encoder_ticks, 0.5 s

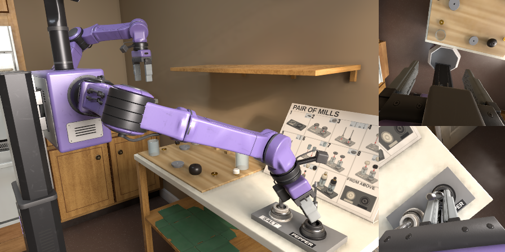R joints 76 103 82 85 -83 -46 -149, 408 -721 74, 43 -27 -86, -53 -85 0, 11. L joints 146 34 66 106 100 109 -153, 399 101 381, 0 0 -100, 0 -100 0, 94. Torso joints 732. Base. Camera -198 -1058 475, 57 79 -24, 80 -60 -5
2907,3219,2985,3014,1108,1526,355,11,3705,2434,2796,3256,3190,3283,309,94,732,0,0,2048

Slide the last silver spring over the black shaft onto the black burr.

2904,3213,2976,3009,1104,1539,354,25,3705,2433,2796,3255,3191,3284,308,94,732,0,0,2048
